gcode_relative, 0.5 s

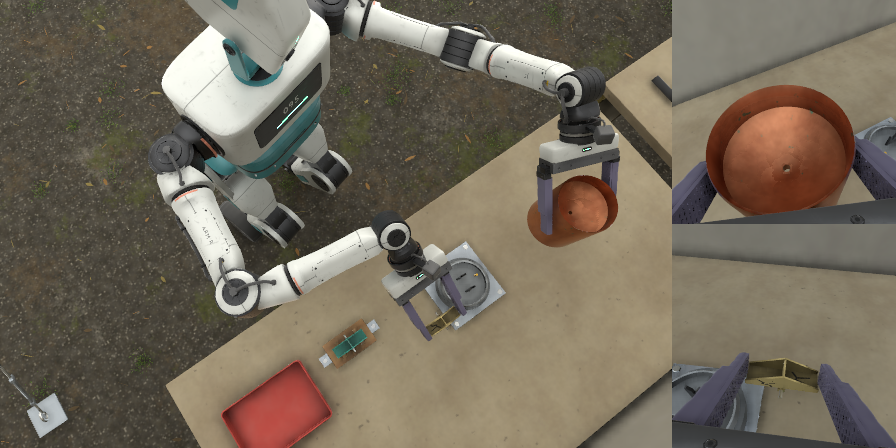R 676 -127 940, 77 -16 -62, -25 -96 -7, 79. L 742 183 1049, 64 -46 -62, -58 -82 0, 115. Base. Camera 522 -301 1927, -15 19 -97, 76 65 0

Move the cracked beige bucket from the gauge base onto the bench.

T1 G91 G1 X4.8 Y-75.3 Z-40.8 A-3.5 B1.0 C-0.3 S77.0
T2 G91 G1 X0.0 Y0.0 Z0.0 A0.0 B0.0 C0.0 S102.0
